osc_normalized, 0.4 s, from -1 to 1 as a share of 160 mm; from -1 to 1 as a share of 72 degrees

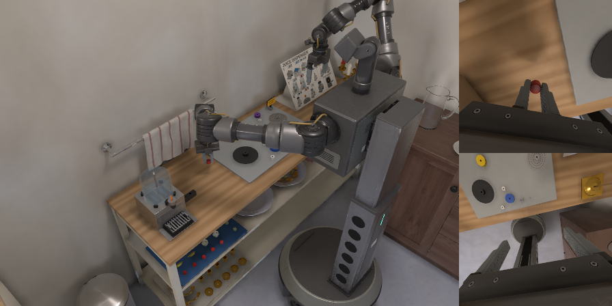R 372 -201 1176, 0 0 -100, 0 -100 0, 110. L 583 323 851, 0 0 -100, -55 -84 0, 21. Base. Camera -489 1159 2094, 55 -50 -66, -70 -72 -4

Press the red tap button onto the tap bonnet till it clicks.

[0.000, 0.000, 0.000, 0.000, 0.000, 0.000, -1.00, -0.180, 0.446, 0.203, 0.002, 0.001, 0.366, 0.99, 0.000, 0.000, 0.000]
